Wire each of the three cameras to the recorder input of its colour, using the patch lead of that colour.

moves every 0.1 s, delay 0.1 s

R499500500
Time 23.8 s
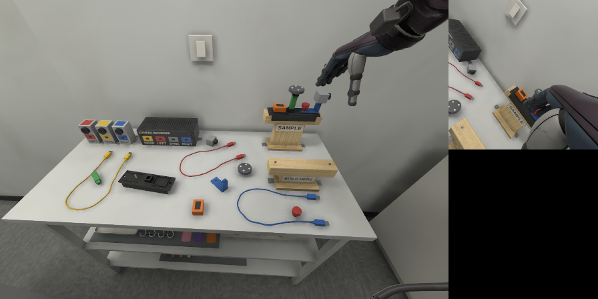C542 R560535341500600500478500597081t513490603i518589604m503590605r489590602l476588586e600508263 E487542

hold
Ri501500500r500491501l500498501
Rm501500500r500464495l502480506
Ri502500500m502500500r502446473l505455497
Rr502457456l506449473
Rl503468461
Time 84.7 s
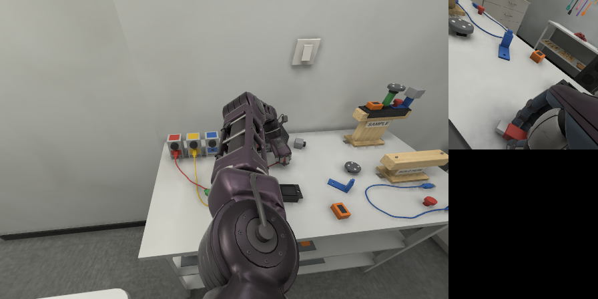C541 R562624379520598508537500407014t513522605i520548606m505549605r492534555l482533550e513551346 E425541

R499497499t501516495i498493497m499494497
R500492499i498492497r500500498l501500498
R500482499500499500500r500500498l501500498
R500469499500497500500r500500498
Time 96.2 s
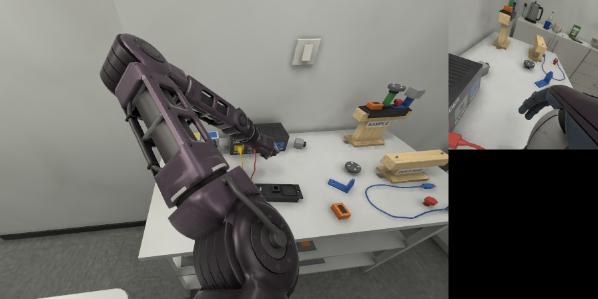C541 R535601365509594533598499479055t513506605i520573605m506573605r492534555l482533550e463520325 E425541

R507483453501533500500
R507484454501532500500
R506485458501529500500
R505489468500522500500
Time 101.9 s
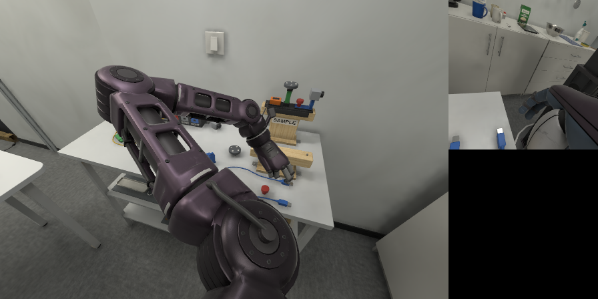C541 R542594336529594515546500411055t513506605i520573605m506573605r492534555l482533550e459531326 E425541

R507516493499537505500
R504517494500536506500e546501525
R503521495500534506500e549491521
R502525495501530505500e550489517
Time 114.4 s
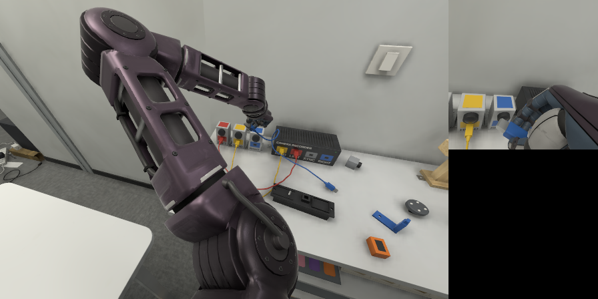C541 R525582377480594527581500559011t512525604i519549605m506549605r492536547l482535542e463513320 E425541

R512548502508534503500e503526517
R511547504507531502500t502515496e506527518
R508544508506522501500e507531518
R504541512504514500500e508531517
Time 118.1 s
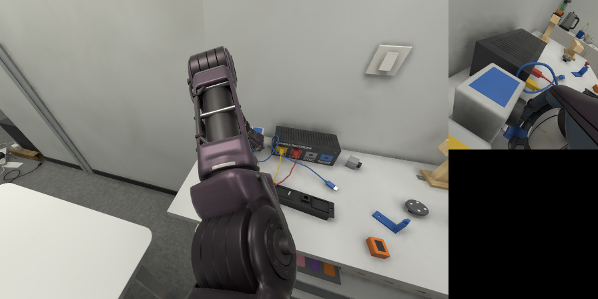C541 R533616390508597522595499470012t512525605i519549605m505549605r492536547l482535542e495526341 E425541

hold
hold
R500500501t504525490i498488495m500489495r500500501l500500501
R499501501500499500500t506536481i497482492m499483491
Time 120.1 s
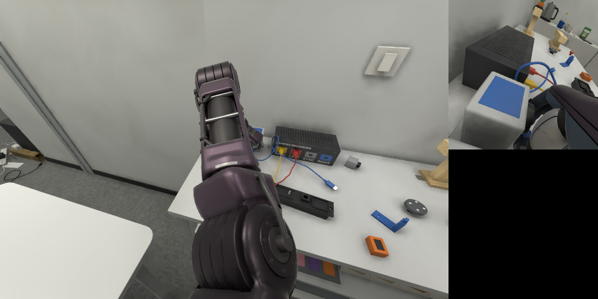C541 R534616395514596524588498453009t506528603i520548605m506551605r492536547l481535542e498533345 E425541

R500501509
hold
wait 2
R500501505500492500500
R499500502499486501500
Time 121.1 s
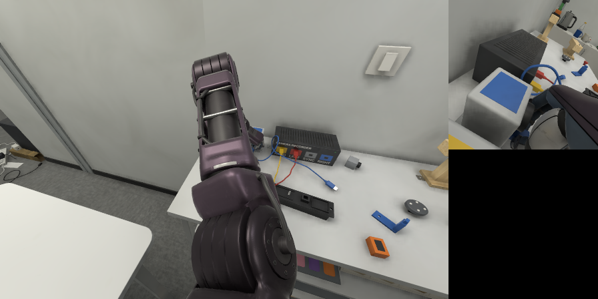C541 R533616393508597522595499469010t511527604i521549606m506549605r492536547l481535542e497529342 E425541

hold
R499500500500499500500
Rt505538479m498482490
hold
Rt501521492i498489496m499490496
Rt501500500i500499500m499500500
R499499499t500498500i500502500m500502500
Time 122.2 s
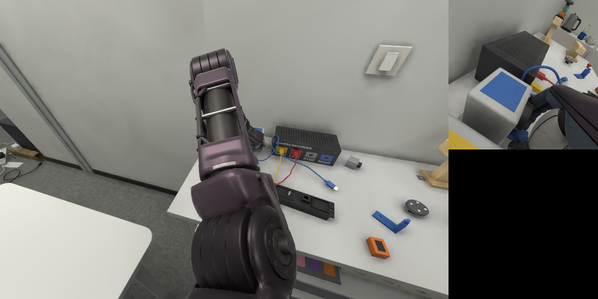C541 R533615393507597523596499471025t511520604i521557605m506557605r492536547l481535543e496527341 E425541

R496485486503500499500t501493500i499509500m500508500r500498504l501499505
R494484480504500498500t501499500r500499504
R493485476505500498500l501499503
R493488477505500498500r500501503l500499502
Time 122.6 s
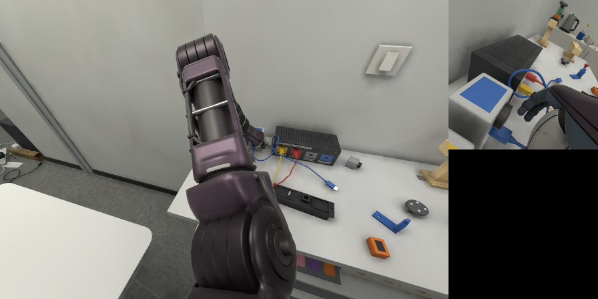C541 R532610388509596527596499471047t512510604i520569605m506569605r492533553l482533548e491521338 E425541

R494491481504500499500r500500502l500500501
R497495488r500500501l500500501
R499498494501500500500
hold
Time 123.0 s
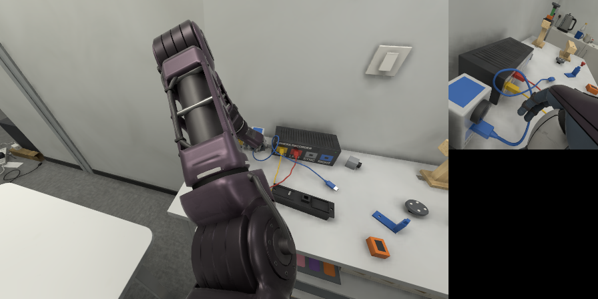C541 R530607382510594531596499471047t513510604i520569605m506569605r492534555l482533550e484516334 E425541

hold
hold
R499494498t500495500i500504500m499504500
R499488495
R499478491500497500500t500496500
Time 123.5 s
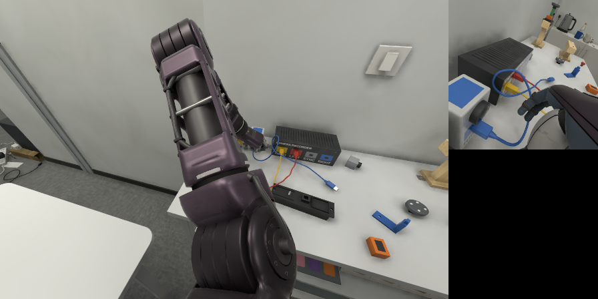C541 R530606381510594531596499472051t513508604i520571605m505571605r492534555l482533550e483515333 E425541

R501472486499494500500
R504471481498488501500
R507475479498485501500
R507483482498485501500
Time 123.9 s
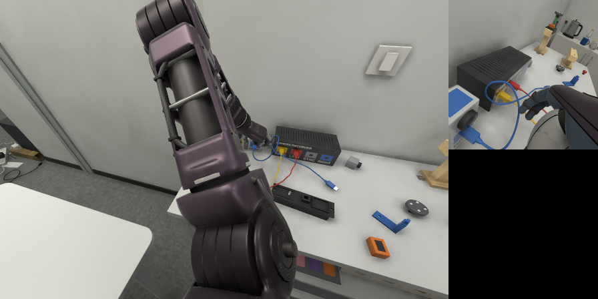C541 R531596376506595531598500482055t513506604i520573605m505573605r492534555l482533550e483506327 E425541

R505489487498488500500
R503495493
hold
hold
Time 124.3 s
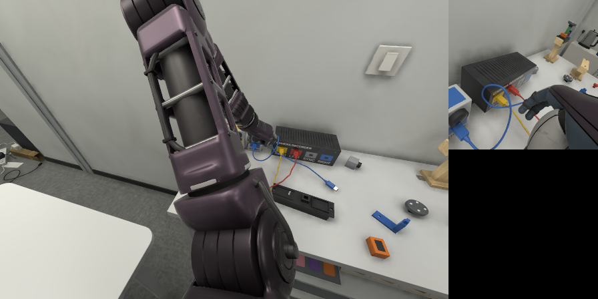C541 R532592372502596529600500496055t513506604i520573605m505573605r492534555l482533550e482501322 E425541

hold
B496499496
B484498483
B468497466
B454496451
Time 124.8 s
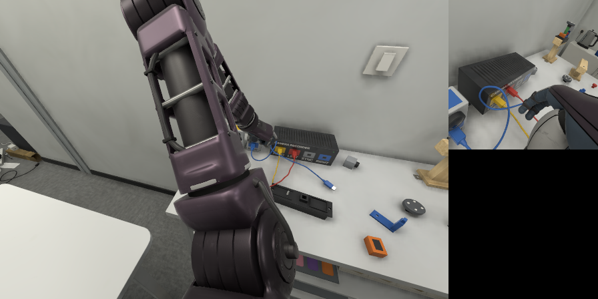C541 R533592372502596529600499495055t513505604i520573605m505573605r492534555l482533550e484501322 E425541

B447495444
B448494444
B456495453
B470497467
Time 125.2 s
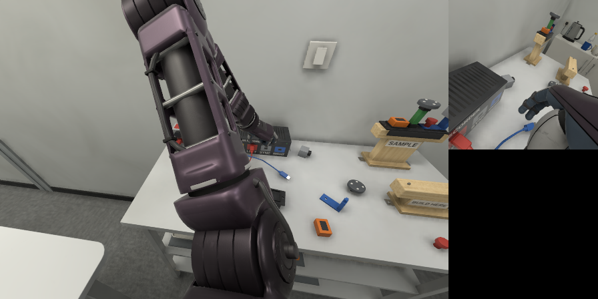C541 R532593372501596529600500495055t513505604i520573605m505573605r492534555l482533550e481501322 E425541

B486499485
hold
hold
hold
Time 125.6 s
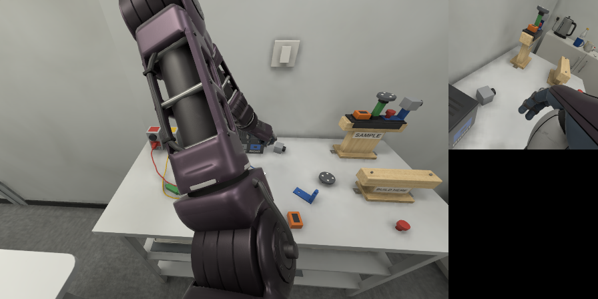C541 R531592372501596530600500495055t513505604i520573605m505573605r492534555l482533550e480501322 E425541

hold
hold
hold
hold
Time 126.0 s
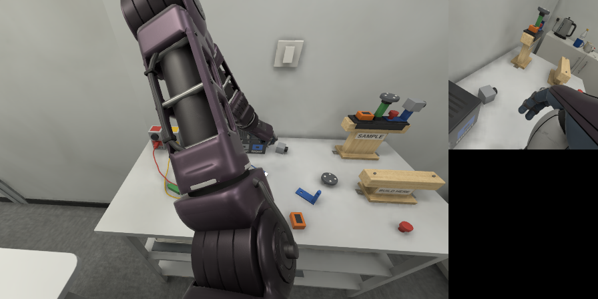C541 R532593372502596529600500495055t513505604i520573605m505573605r492534555l482533550e482501322 E425541

R500500499499495501500
R501500499498489502500
R502501499496479502500
R502501499495472502500
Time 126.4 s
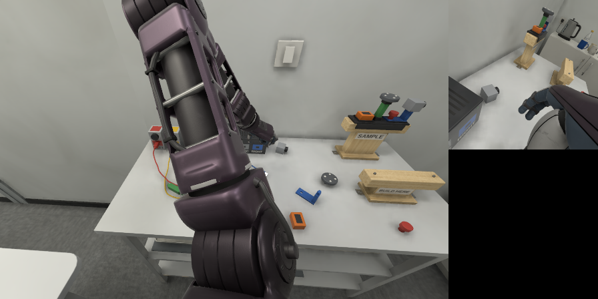C541 R532593372499596528600501502055t513505604i520573605m505573605r492534555l482533550e483500322 E425541

R501502499493466502500
R501502499492464503500
R501502500492462502500
R501502500492462501500
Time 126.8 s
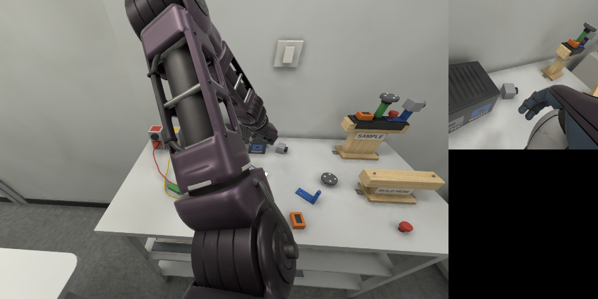C541 R533594372486598516591506542055t513505604i520573605m505573605r492534555l482533550e484501323 E425541

R501502500492463499500
R500502500492463498500
R500502500493463498500
R499503500494463497500
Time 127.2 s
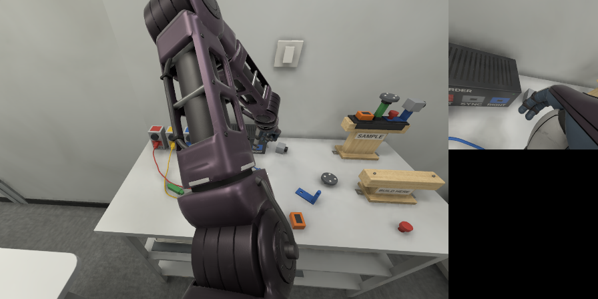C541 R533595371483599497559512579055t513505604i520573605m505573605r492534555l482533550e488503326 E425541

R499504500495463498500e520504508
R498505500495462498500e522504508
R498506499496462499500
R498506499497462499500
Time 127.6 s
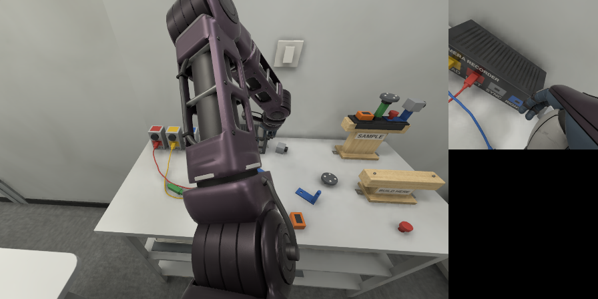C541 R533596371491598483515518597055t513505604i520573605m505573605r492534555l482533550e495504329 E425541

R497506499497463500500
R497506500497463499500e507516512
R497506499497463498500e503518512
R497506499497462498500
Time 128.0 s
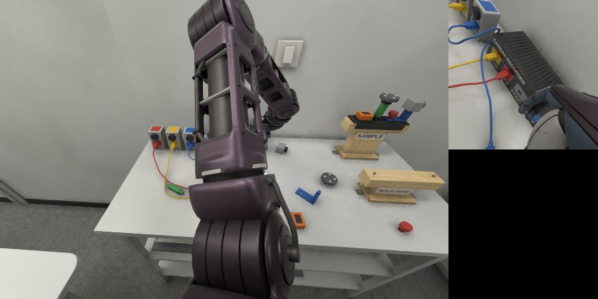C541 R532599371503597477466523591055t513505604i520573605m505573605r492534555l482533550e500508332 E425541

R497506498497463498500
R497506498497462498500
R497506498498463498500
R497506498499463498500
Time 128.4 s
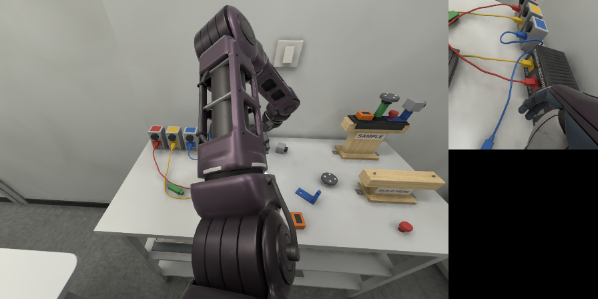C541 R532601370517596478427527562055t513505604i520573605m505573605r492534555l482533550e502512336 E425541

R498507497499463499500
R498507497499462499500
R498507498499463500500
R498507497499463500500
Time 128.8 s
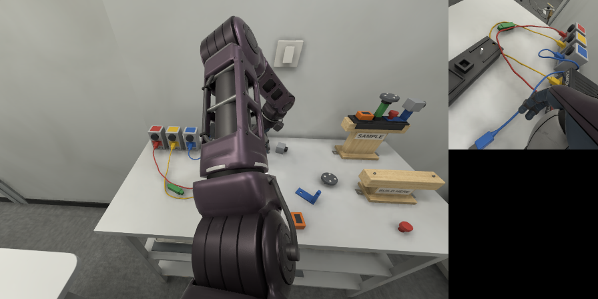C541 R532604370528595488406530519055t513505604i520573605m505573605r492534555l482533550e504516337 E425541

R498507497499463500500
R499506497499463500500e504506503
R499506497499462500500
R499507497499463500500
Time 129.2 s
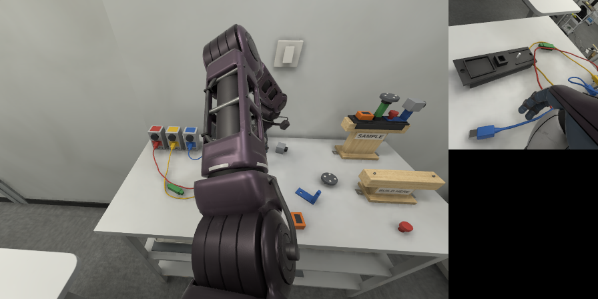C541 R531607370531595502409530471055t513505604i520573605m505573605r492534555l482533550e505518339 E425541

R499507497500464499500
R499506498500467499500
R499504498500474499500
R499502498499483499500
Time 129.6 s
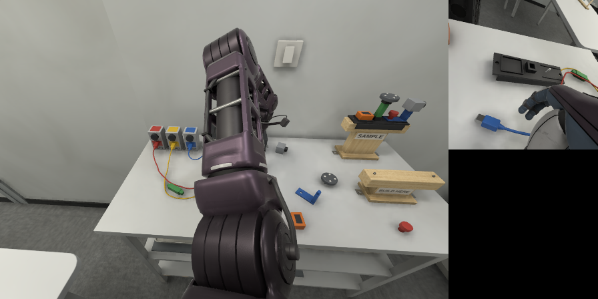C541 R531610370527595515433530432055t513505604i520573605m505573605r492534555l482533550e504519339 E425541

R499501498500491500500
R499500499500496500500
hold
hold
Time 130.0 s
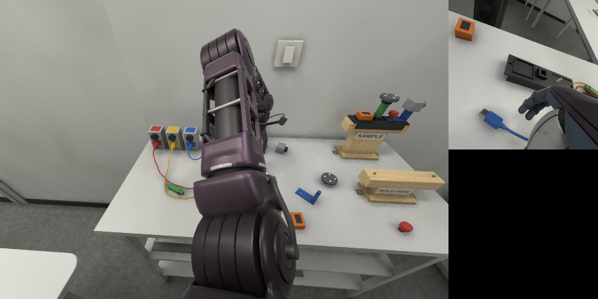C541 R531610369524595519445530422055t513505604i520573605m505573605r492534555l482533550e503519339 E425541

R502500495502500500500t500506500i500495500m500495500
R505502491503499500500
R508507488505498499500t500506500i500495500m500495500
R509513487505498499500t500505500i500495500m500495500
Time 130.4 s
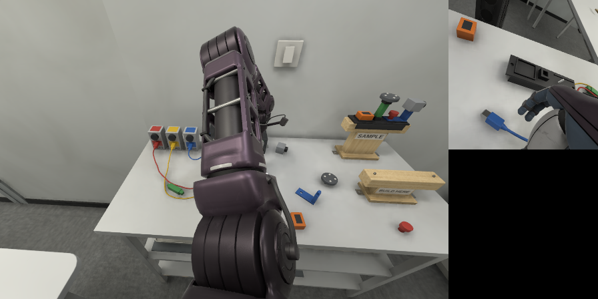C541 R532611368524595521446531422048t513509604i520569605m505569605r492534555l482533550e503518339 E425541

R508517488505498499500t500504500i500495500m500495500
R506519490504498500500t500504500i500495500m500495500
R504518493503499500500t500504500i500495500m500495500
R502516497t500504500i500495500m500495500
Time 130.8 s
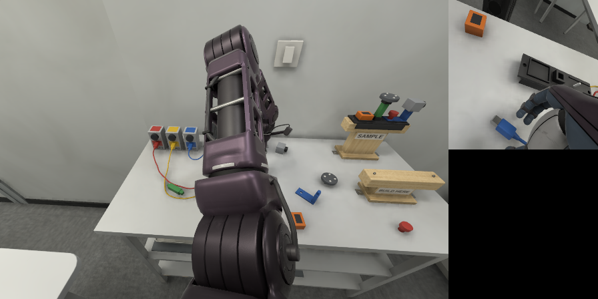C541 R535617364524593527448536423037t513514604i520564605m505563605r492534555l482533550e505518339 E425541

R501512499501500499500t500504500i500495500m500495500
R501509501t500504500i500495500m500495500
R501505501t500504500i500495500m500495500
R501504501t500504500i500494500m501495500
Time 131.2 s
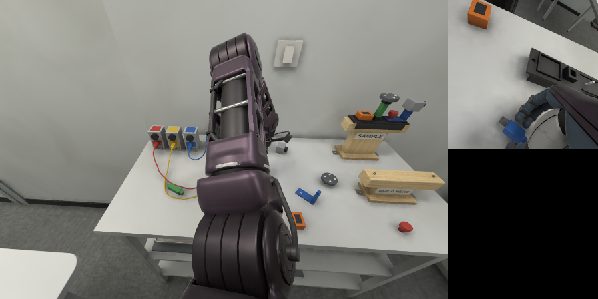C541 R536622364525592529449538423026t513519604i520557605m505557605r492534555l482533550e507521340 E425541

Rt500504500i500494500m501495500
R500501500t500504500i500494500m500495500
Rt500504500i500494500m500495500
R499500499t500499500i499499500m500494500
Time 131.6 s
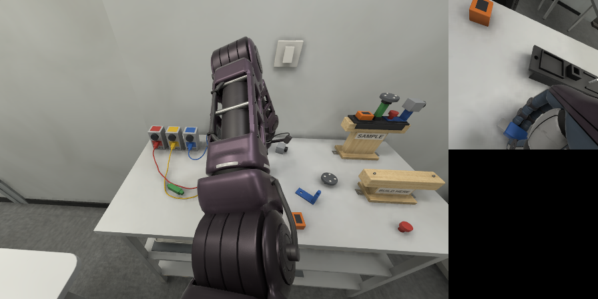C541 R536623365525592529449538423016t513523605i520551606m506551605r492534555l482533550e507522340 E425541

Rt500504499i499497499m500498499
Rt501511497i499495498m499497498r500500499l500500499
Rt501517495i499493497m499496497r500500497l501500498
Rt501517495i499493497m499494497
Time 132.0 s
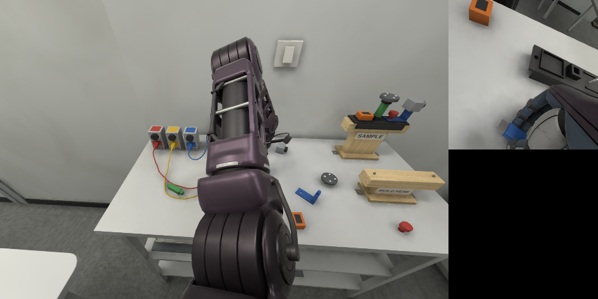C541 R536623365525592529449538423013t513523605i520549606m505549606r492534555l482533550e507523341 E425541

Ri498492497m500493496l501500498
R500499499r500500498l500500498
R500495499500499500500t502515496r500500498l500500498
R500490499499498500500r500500498l500500498
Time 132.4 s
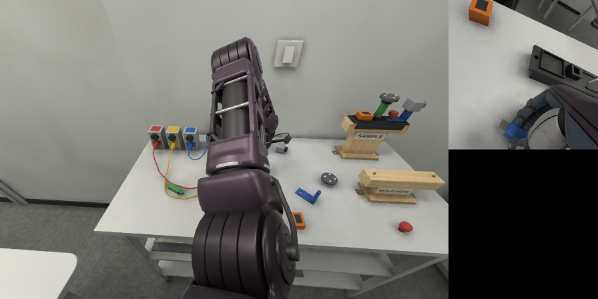C541 R536623364525592529449538423012t512525604i520549605m505549605r492534552l483533547e507523341 E425541

R499484499497493500500
R499481500495486499500m499493497r500500498l500500498
R499483500493477498500
R499487500492471497500
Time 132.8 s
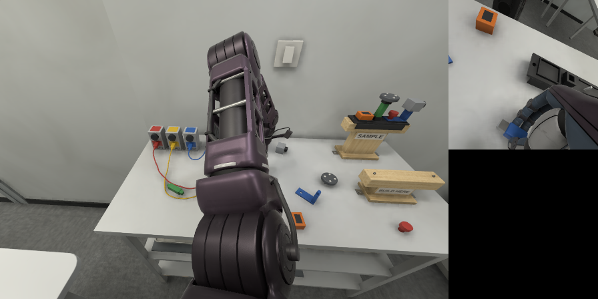C541 R536618365522593528456535417012t512525604i520549605m505549605r492533550l482533545e505520340 E425541

R499491500492466496500i499491497r500501499l500501499e490499499
R499492500492464495500
R499493500492464494500
R499493500493464493500r499501499l500501499
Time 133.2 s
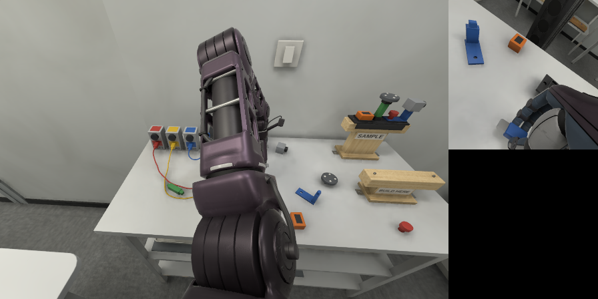C541 R536614365515595526497527404012t512525604i520549605m505549605r492534548l482534544e501519339 E425541

R499494501494464492500
R498495502496464491500
R498498504498464491500
R498500504499465491500t502515495r500501499
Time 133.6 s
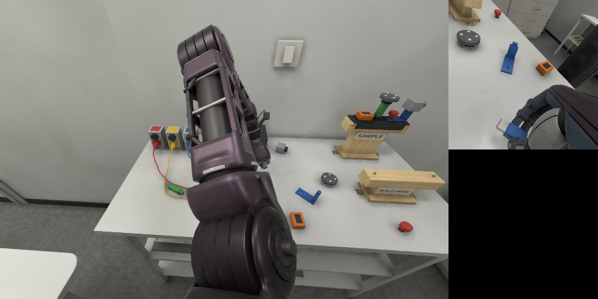C541 R536612365513596525545517412012t513525604i520549606m505549605r491535548l482535543e492518337 E425541

R499501505501465490500
R499501505502465490500
R499501506504465491500
R499501506505465492500
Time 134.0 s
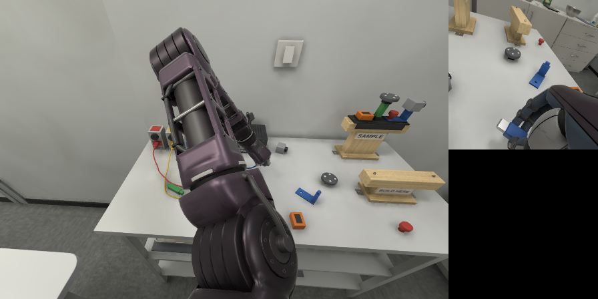C541 R535613368512594531582509443012t513525604i520549606m505549605r491536547l482535543e480519334 E425541

R500501507506465493500
R500502509506465494500
R501504515507465496500
R502506520507467498500
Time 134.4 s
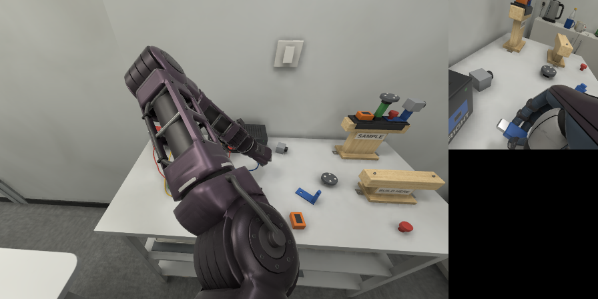C541 R535613371504591541599502487012t513525604i520549606m505549605r491536547l482535543e469526332 E425541

R503505519506474500500
R502503514505482500500
R501501508503490501500
hold
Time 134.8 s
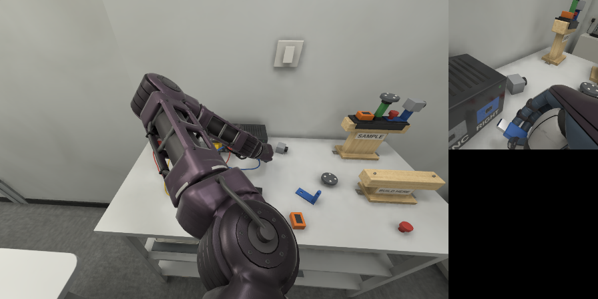C541 R535615378489588547597500522012t513525604i520549606m505549605r491536547l482535543e467537334 E425541

hold
hold
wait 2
R505501504501498502500
R509503509502496504500
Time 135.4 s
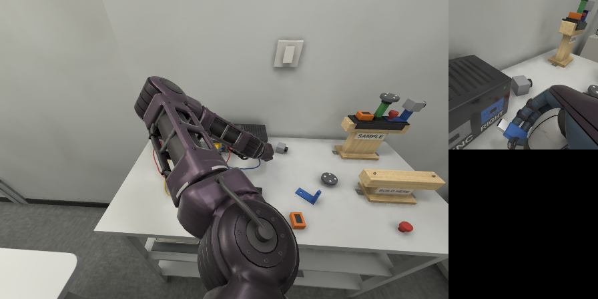C541 R535616379487587547597500526012t513525604i520549606m505549605r491536547l482535543e468538335 E425541

R510504512501496504500
R506503511
R502501508
R500500506
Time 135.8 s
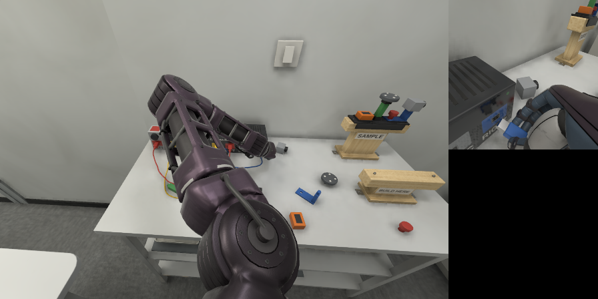C541 R538617383481586547595504530012t513525604i520549606m505549605r491536547l482535543e474538338 E425541

R501501503
R502501501
R503501500499501500500
R502500500498503499500
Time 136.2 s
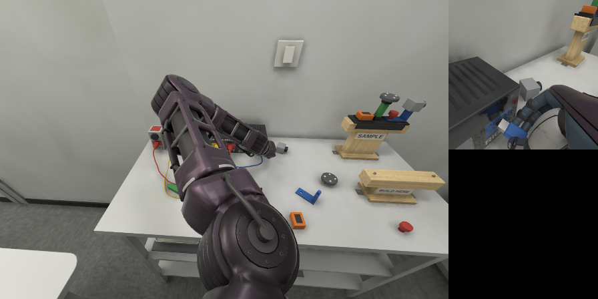C541 R539618385481586547595504530012t513525604i520549606m505549605r491536547l482535543e476539338 E425541

R499499501493508499500
R496497502488514498500
R493494504483521498500
R492492505481525498500
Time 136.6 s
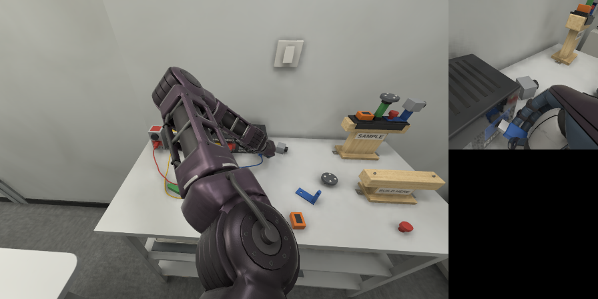C541 R539618386487590541598505520012t513525604i520549605m505549605r491536547l482535543e478533338 E425541

R494493504485519499500
hold
hold
hold
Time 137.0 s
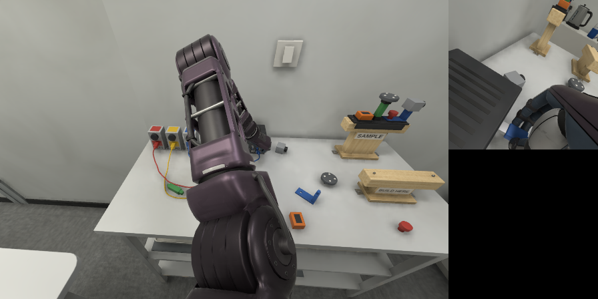C541 R537616387496597525600505495012t511525604i520548605m505549605r491536547l482535543e491521339 E425541

hold
hold
R498500501501499500500t505525490i497486494m500489495r500500501
R498501502501498500500t507536481i496480490m499483491l500500501
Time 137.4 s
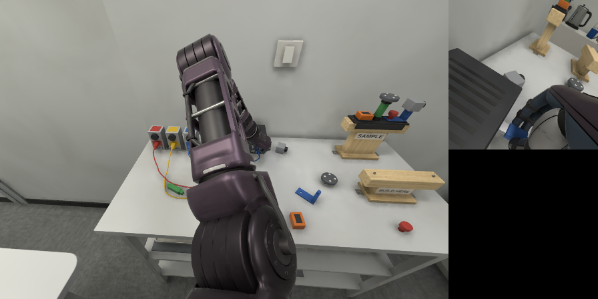C541 R537616387497597525600505495011t512525604i520548605m505549605r491536547l482535543e492521339 E425541

R498501503t507537480i495479489m499482490
R498501504t507537480i496478489m498481490r500501499
R498500504501500501500l500500499
R498500504501502501500
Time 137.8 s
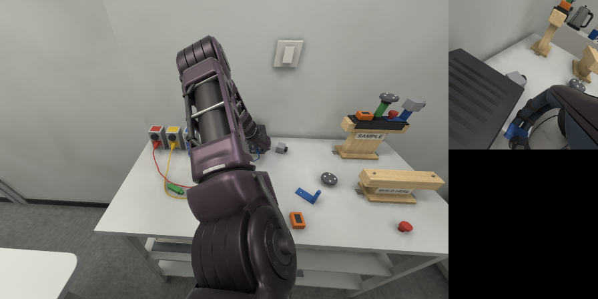C541 R537616388497597526600505496010t512526604i520548605m505549605r492536547l482535544e491522339 E425541

R498500505501503500500
R497501507502504500500
R497501508502505500500
R497500509503506500500
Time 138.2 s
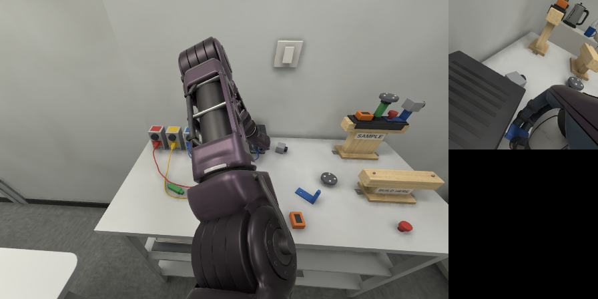C541 R537616389498596527600505491010t511526604i519548605m505549605r492536547l481535542e492522340 E425541

R497500510503507500500
R497501510503506500500t510537479m499481489
R497501509503506500500
R498501510503504500500t509537480i497480490
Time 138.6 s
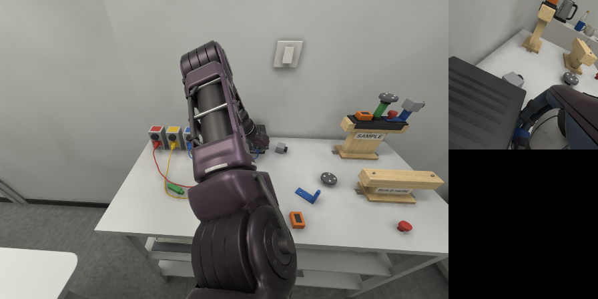C541 R537616391501596529598505482010t509527604i519548605m505549606r492536547l481535542e493524341 E425541

R498501511503503500500
hold
R498501510502501500500
hold
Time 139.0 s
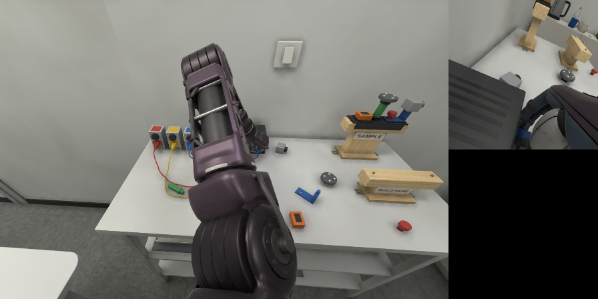C541 R537616391503595530597504477009t506527603i519547605m506550606r492536547l481535542e493525342 E425541

R498501510502500500500
hold
hold
R498501509502497500500
R498501506500492501500
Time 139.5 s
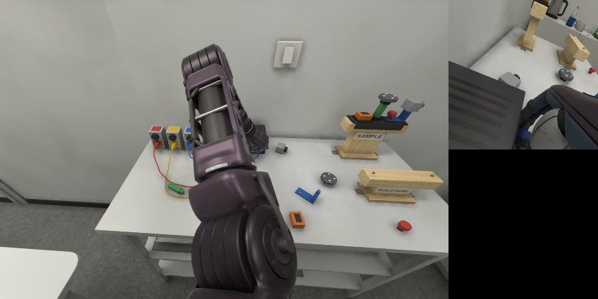C541 R537616391503595530597504475009t506527603i519547605m506550606r492536547l481535542e493525342 E425541

R498501503498486501500
R499501500497483501500
R499501498498484501500
R499501499499490501500
